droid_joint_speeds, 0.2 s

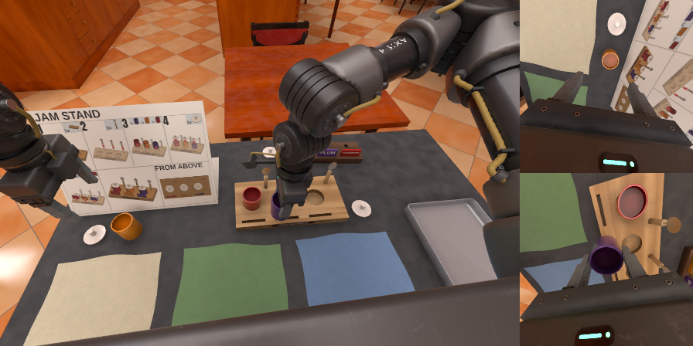R joints 105 16 -103 131 -70 4 116, 377 -94 129, 0 7 -100, 100 -2 0, 54. L joints 136 48 -128 136 -68 19 -100, 390 320 212, 1 0 -100, 100 -3 1, 80. Torso joints 658. Base. Head -7 53. Camera 124 -9 585, 60 -7 -80, -12 -99 0

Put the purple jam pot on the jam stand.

[-0.04, 0.51, -0.10, 0.12, -0.04, -0.06, -0.40, 0.56, 0.00, -0.01, 0.00, 0.00, 0.00, 0.00, 0.01, 0.27, 0.000, 0.000, 0.000, 0.00, 0.00, 0.00]
